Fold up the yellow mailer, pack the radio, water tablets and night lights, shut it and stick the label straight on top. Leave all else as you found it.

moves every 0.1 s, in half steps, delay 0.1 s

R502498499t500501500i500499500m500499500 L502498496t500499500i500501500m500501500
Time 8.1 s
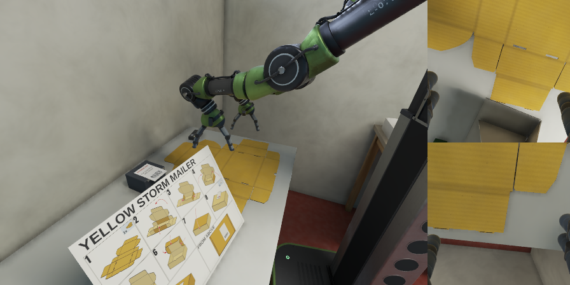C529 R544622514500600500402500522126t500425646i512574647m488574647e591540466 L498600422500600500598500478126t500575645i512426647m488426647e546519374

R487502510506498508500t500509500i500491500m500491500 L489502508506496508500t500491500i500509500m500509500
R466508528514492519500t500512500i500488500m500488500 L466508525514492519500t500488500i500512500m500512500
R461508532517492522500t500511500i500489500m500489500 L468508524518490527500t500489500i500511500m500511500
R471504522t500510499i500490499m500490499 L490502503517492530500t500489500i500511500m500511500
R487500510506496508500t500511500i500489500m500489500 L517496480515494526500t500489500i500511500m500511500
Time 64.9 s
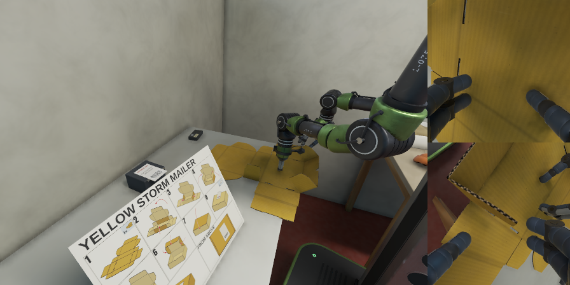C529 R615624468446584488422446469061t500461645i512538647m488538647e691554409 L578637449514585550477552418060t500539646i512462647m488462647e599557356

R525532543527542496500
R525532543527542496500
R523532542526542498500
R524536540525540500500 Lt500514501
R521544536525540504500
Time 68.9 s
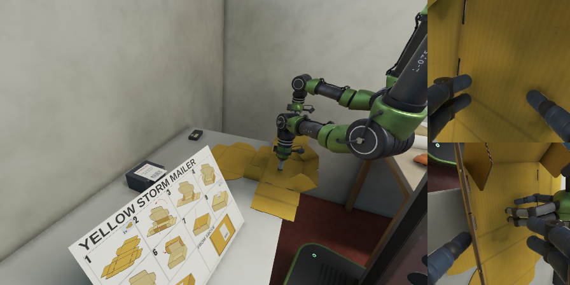C529 R597610481474579445466439428060t500461646i512538647m488538647e666558435 L578637449514585550477552418060t500539645i512462647m488462647e599557356

R432546598498500499500t500500499
R416542582493500487500
R409536560490500476500
R428522537492500477500t500499500 Lt500514501
hold
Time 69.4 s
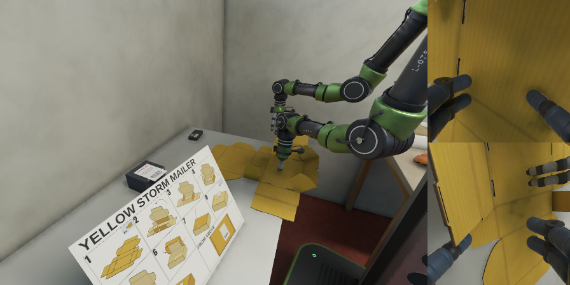C529 R581619499480578440462438432060t500461645i512538647m488538647e647552456 L578637449514585550477552418060t500539645i512462647m488462647e599557356

R487504502499500493500
R498500499
hold
hold
hold
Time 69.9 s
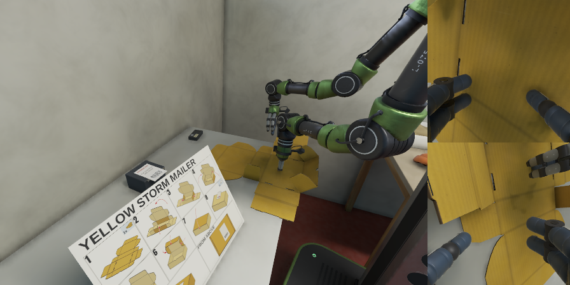C529 R578620500483578440459439433061t500461645i512538647m488538647e640548461 L578637449514585550477552418059t500539645i512462647m488462647e599557356

R492532498504500497500 L503496495
R486564497509500496500 L506482489503498499500
R484588496 L521478468503486499500t500514501
R488592493 L541482445503472499500t500509501
R494570490 L557486426501462498500t500497500
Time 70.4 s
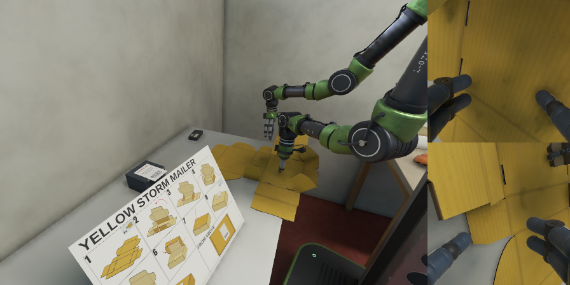C529 R576630500485580442458442431061t500461645i512538647m488538647e636546463 L580635447512585551481552417072t500552647i512462647m488462647e600558353

R499542486 L563492420500458500500t500489499
R499518488503500499500 L561504424500460500500t500488499
L554520433500464500500t500491499
L535526455501474498500
L518526475501486498500
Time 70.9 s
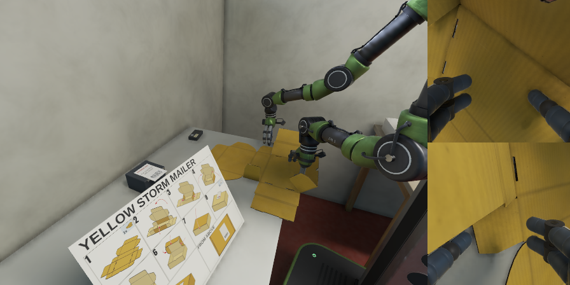C529 R576637498485581443458443430060t500462645i512538647m488538647e632543466 L591636432497585552503553415061t500540646i512462647m488462647e604558336

L506520489
L502514496
hold
R498500495t500498501 Lt500503501
R494500481t500497501
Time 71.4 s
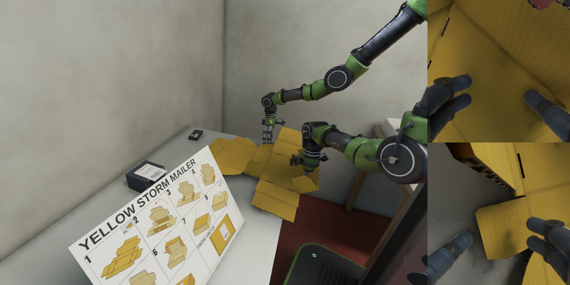C529 R576638498486581443457443430059t500462645i512538647m488538647e632543465 L592639431495585552507553415057t500537645i512462647m488462647e604558334

R486500467 Lt500504501
R482502457
R483502455 L501502498t500504500
R489502465 L501490498t500504500
Rt500497500 L498478499500498500500
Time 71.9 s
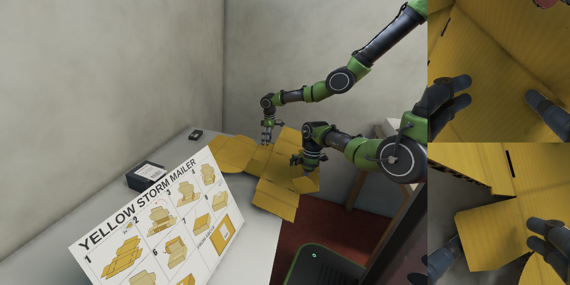C529 R573637493486581444457444429060t500461646i512538647m488538647e633544462 L592638431495585552507553415058t500538646i512462647m488462647e604558334

R498502487 L477474506500488500500t500504500
L452478513502476501500t500502500
L433484519502466501500t500499500
L425488521500460500500t500498500
L424488523500460500500
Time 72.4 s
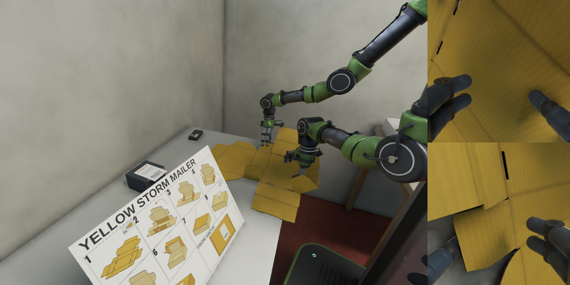C529 R572637492486581444457444429061t500460645i512538647m488538647e633545461 L585635433489585552518553417062t500541646i512462647m488462647e604558335

L424490523500460500500t500498500
L431502520500462500500
Rt500499501 L437514516500466500500
L458524511500476500500
L477526506
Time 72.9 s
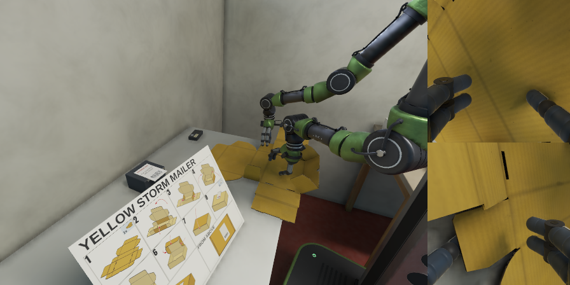C529 R572637492486581444457444429061t500461645i512538647m488538647e633545461 L570635437476585547540553425060t500539646i512462647m488462647e603558343

L493522501
R501500494 L498518499
R500492491494500503500t500498500 Lt500501500
R498480487490500506500
R494464481492500507500 Lt500504501
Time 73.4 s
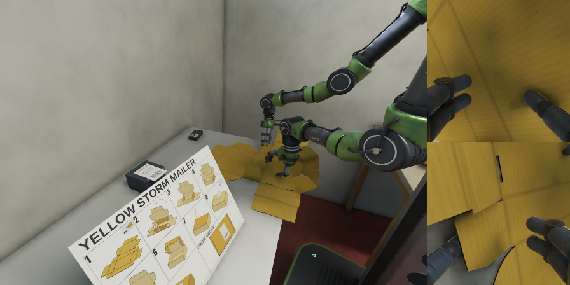C529 R572637491485580442458442430062t500459646i512538647m488538647e633545461 L568638437474585545543552426056t500536645i512462647m488462647e602558346

R491448475496500507500t500501500
R487444464501500507500 Lt500505502
R483448455503500506500t500502500 Lt500506502
R477458445507500504500t500503500
R474470438510500503500 Lt500507501
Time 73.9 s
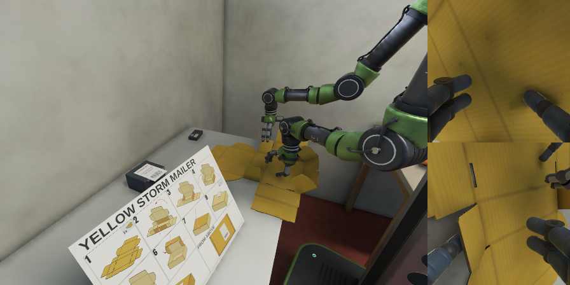C529 R569627485481579442460440431063t500458646i512538647m488538647e638549455 L568638437475586545543552426056t500536645i512462647m488462647e602558347

R470484432511500501500t500503499 Lt500508501
R470496429512500502500t500503499
R468510429511498501500t500503499 Lt500509501
R469524431510498498500
R472536438509498496500 Lt500509501
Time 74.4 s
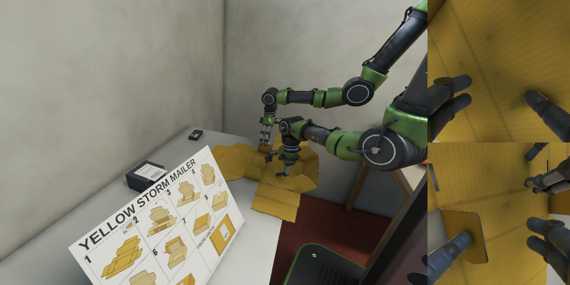C529 R563626471481584448461445426060t500461645i512538647m488538647e641552447 L568638438475586545543552426057t500537645i512462647m488462647e602558347

R475546446509500496500t500502500 Lt500509501
R480550457509500496500 Lt500510501
R486548470508500498500t500501501
R493534483 Lt500510501
Lt500511501
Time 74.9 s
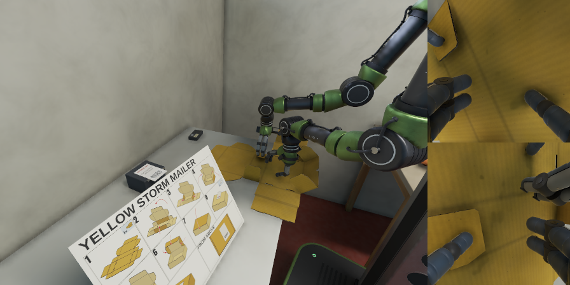C529 R559635462484587454460451422059t500463645i512538647m488538647e638551444 L568638438475586545543552426058t500537645i512462647m488462647e602558347

Rt500499501
R500506496t500498501
Rt500497501 Lt500511501
Rt500496500
R502500496t500505500i500495500m500495500 Lt500498501i500505500m500505500
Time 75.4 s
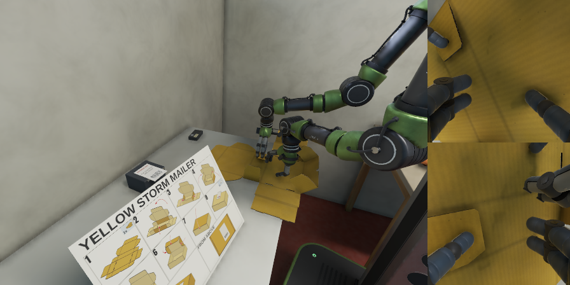C529 R559636462484588455460453422058t500464646i512538647m488538647e637551443 L568637438474585545543552426058t500538645i512462647m488462647e602558347

R504490500497498505500 Lt500496500
R508480506496498507500t500505500i500495500m500495500 L502502496502494501500t500495500i500505500m500505500
R510472515498498508500t500505500i500495500m500495500 L504482500504484497500t500495500i500505500m500505500
R511474522500500504500t500505500i500495500m500495500 L510470498502472492500t500495501i500505500m500505500
R512480524502500501500t500505500i500495500m500495500 L515472497501462489500t500495500i500506500m500506500
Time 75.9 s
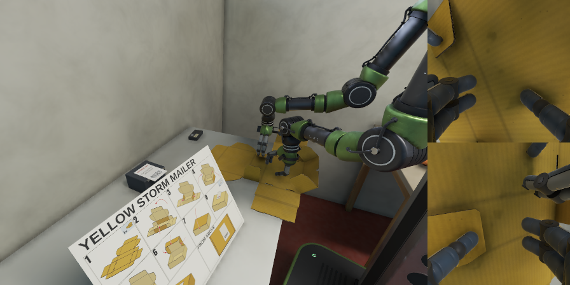C529 R560633463481587454462450422046t500470645i512532647m488532647e640553443 L568637437473586544547552428046t500531645i512468647m488468647e602558346

R512486529502500496500t500505500i500495500m500495500 L516484495499456486500t500495500i500506500m500506500
R511492531502498492500t500505500i500495500m500495500 L516494495500452484500t500494500i500506500m500506500
R509494534503498490500t500505500i500495500m500495500 L514498496500452484500t500495500i500506500m500506500
R509498534504498488500t500505500i500495500m500495500 L514500496500452484500t500495500i500506500m500506500
R509498534504500488500t500504500i500495500m500495500 L514502496500452484500t500495500i500506500m500506500
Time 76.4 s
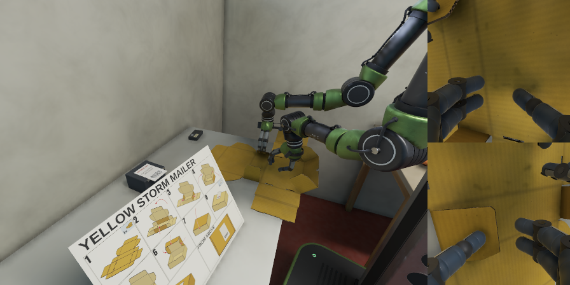C529 R562631470485588455461453421031t500478645i512525647m488525647e639552444 L571634437469589535572545447029t500523646i512477647m488477647e602558346

R512498533504500488500t500504500i500495500m500495500 L514502496500452484500t500495500i500506500m500506500
R512498533504500488500t500504500i500495500m500495500 L514502494500452484500t500495500i500506500m500506500
R512498533505500487500t500504500i500495500m500495500 L514502494500454484500t500495500i500506500m500506500
R510500532504498488500t500504500i500495500m500495500 L514502496500454484500t500495500i500506500m500506500
R509500534504498488500t500504500i500495500m500495500 L514502496498452483500t500495500i500506500m500506500
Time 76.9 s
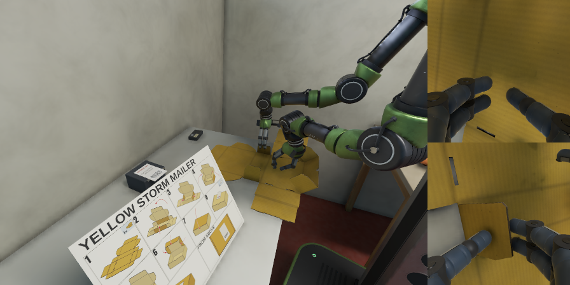C529 R564631477492590457457458420017t500484645i512518647m488518647e635550448 L574635436470592524590536474013t500516646i512485647m488485647e602558347

R510504532503498490500t500504500i500495500m500495500 L514502496499452481500t500495500i500506500m500506500
R510506532503500490500t500504500i500494500m500494500 L514502496500452482500t500495500i500506500m500506500
R510508524t500504500i500494500m500494500 L514502496500452484500t500495500i500506500m500506500
R506504514t500504500i500494500m500494500 L514502496500452484500t500495500
R504502505t500504501i500494500m500494500 L514504496500452484500t500497499i500504499m500504499
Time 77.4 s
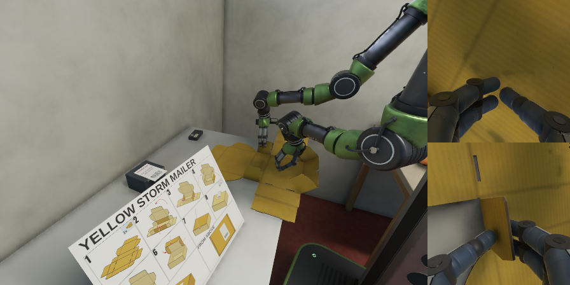C529 R566632483498591459455463419004t500490645i512510647m488510647e630547452 L576636435475596513597525506000t500509646i512494647m488494647e602558347

Rt500501500i500499499m500499499 L514506494500454484500t500490495i500508496m500508496
Rt500507496i500494497m500494497 L512512495500454484500t500486493i500512494m500512494
Rt500515492i500488494m500488494 L512524495499456486500t500483491i500514493m500514493
Rt500520489i500484492m500484492 L509534496499466488500t500491496i500508497m500508497
Rt500518490 L506534497499478493500t500498499i500502499m500502499
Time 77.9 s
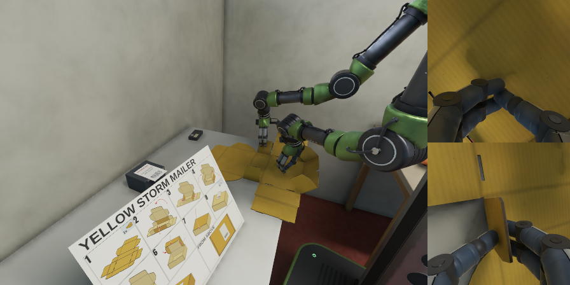C529 R566632484499591459455463419000t500492644i512508646m488508646e630546452 L579638434482598505592515537000t500503643i512498645m488498645e602558346

Rt500518490m500484492 L504530497t500501500i500499500m500499500
Ri500485493 L501524498t500501500
R507494495503500506500 L501518498i500501500m500501500
R516486491508500515500 Lt500497499i500504499m500503500
R528480486512500524500 Lt500489495i500510496m500509497
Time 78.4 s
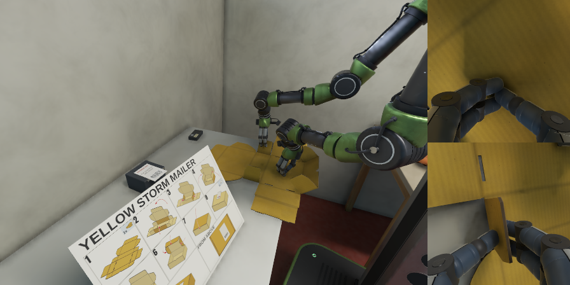C529 R566632483497592460456463418000t500493644i512507646m488508646e631547452 L579642434484599504589512543000t500505644i512496646m488497645e601558347

R537478481514500530500 Lt500482490i500516492m500515493
R544480478514500533500
R544482476514500533500 Li500514493m500514495
R546488477514500533500 Lt500485492i500512493
R547496475513500532500i500483492m500485493
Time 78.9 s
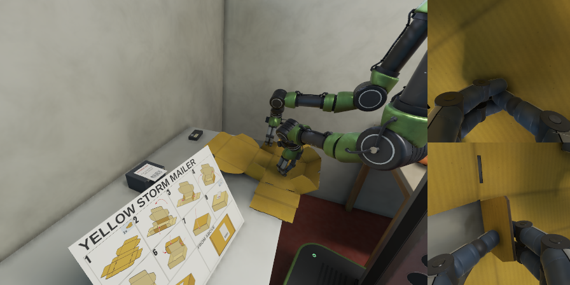C529 R573629480478593470463463414000t500493644i512508647m488507646e650556441 L579642434485599503589512543000t500502642i512500645m488499643e601558348

R547504475513500532500
R546514473513500532500
R546520473514500533500t500517491i500481490
R547530471514498533500
R550542470514498530500t500517491i500482491
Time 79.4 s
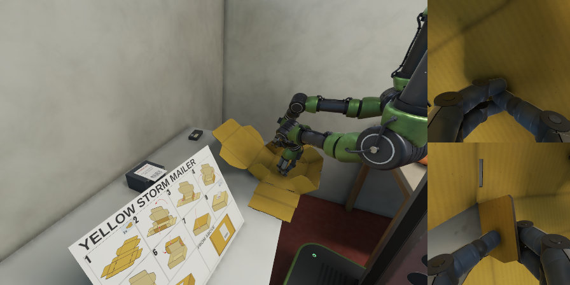C529 R580629477456588480471465411000t500494643i512510648m488507646e670558430 L580643434485599503589512543000t500502642i512500645m488501643e601558348

R550552470512498529500
R545558474511498526500
R537558477508498523500
R525552482507498517500t500511495
R512542486
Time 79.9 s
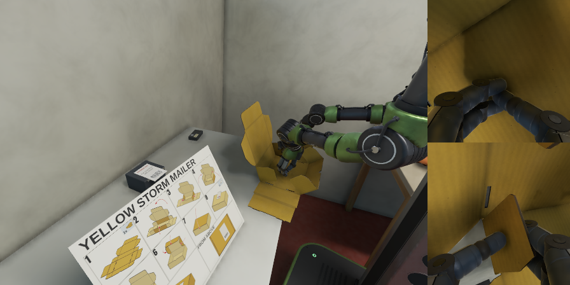C529 R588634474439578488478469408000t500499639i512514648m488510647e685557420 L580643434485599504589512543000t500502642i512500645m488501643e601558348

hold
hold
hold
hold
R498524495
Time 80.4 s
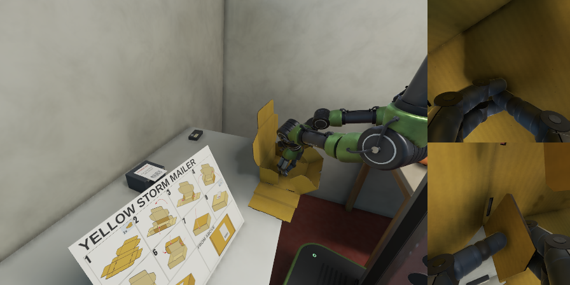C529 R590635473435576490479469407000t500500638i512514648m488510647e688556418 L580643434484599504589512543000t500502643i512500645m488501643e601558348

R501526494 L497506501502502501500
R506528494 L501474498502506501500
R506526494 L506434494502510501500
R505520496 L510402481504508497500m500512494
L517390464507500495500
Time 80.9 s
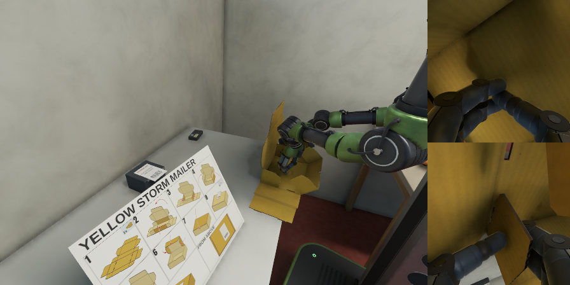C529 R591637472436576489480469407000t500500639i512513648m488510647e689556418 L580637433484599505591512541000t500502643i512499645m488500645e602558346

L522398442512488490500
L527410424514476487500
L528426413514468482500
L530440410511466479500t500488493i500511494m500511494
L534460411508466477500t500494497i500505498m500505498
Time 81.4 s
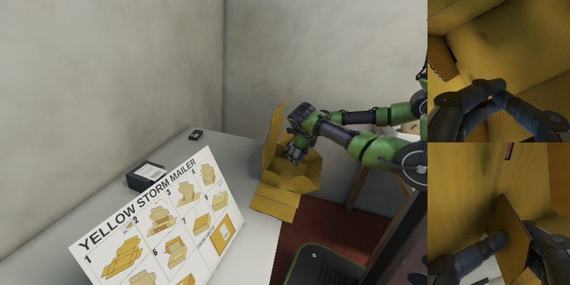C529 R591637472436576488480469407000t500500639i512512648m488510647e688556418 L585618421491599512585501552000t500502643i512499645m488500645e609557329

L536478415503466472500t500501500i500501500m500500499
L539496419500468470500t500503501i500498501m500498501
L539508423498470470500
L538524428496472469500m500498501
L531536437497476471500t500501500
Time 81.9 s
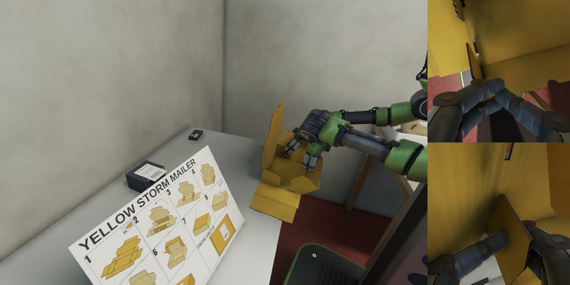C529 R591637472436576488480469407000t500500639i512512648m488510647e688556418 L593615404508599514570485570000t500505644i512497646m488498646e621552314

L502534467504480475500
L468524501512482482500
L443512526521480486500i500499500
L431504536528476490500
L437502534530476491500t500501500
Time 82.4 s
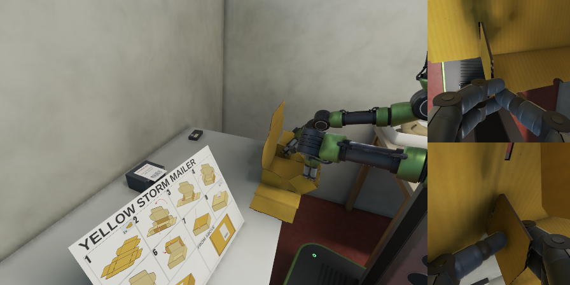C529 R591637472436576488480469407000t500500639i512512648m488510647e688556418 L590620401521595522556470577000t500505643i512498646m488497646e629551316

L445502527528478490500
L454504523524482490500
L456506522522484489500
L455512526518484492500
L451518528515482492500
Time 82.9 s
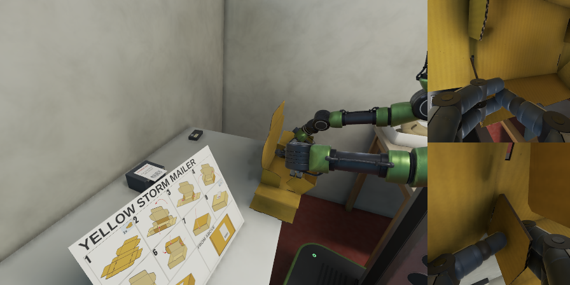C529 R591637472436576488480469407000t500500639i512512648m488510647e688556418 L580621407523588542542452577000t500505643i512497646m488498646e629553326

L454522527512484495500
L457524525510486494500
L466522521509490496500
L474522515508494498500
L483522511
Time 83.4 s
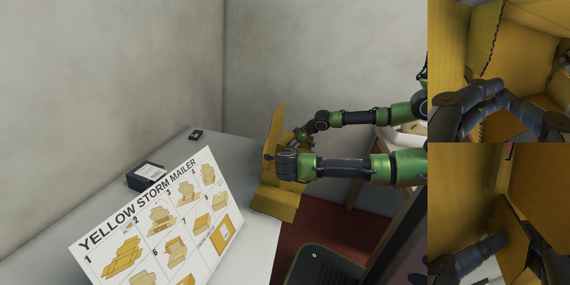C529 R591637472436576488480469407000t500500639i512512648m488510647e688556418 L571625412522583552532444576000t500505643i512497646m488498646e624555331

L489522508
L495518504
hold
Lt500501500m500497501
Li500498501
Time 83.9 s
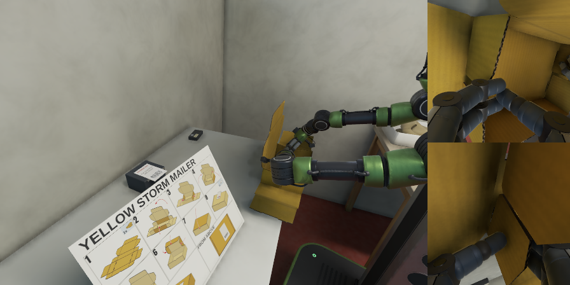C529 R591637472436576488480469407000t500500639i512512648m488510647e688556418 L569627413522582553532443575000t500506643i512499645m488499645e621556333

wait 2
R498506490t500505498i500490496m500490496
R497492485t500501500i500499500m500499500 L501506503
R505454487498500495500t500499500i500501500m500502500 Lm500495501
R518414492497500494500t500498500i500502499m500503500
R542392493491504486500t500497500i500503499m500504500 L501508498i500495502m500496502
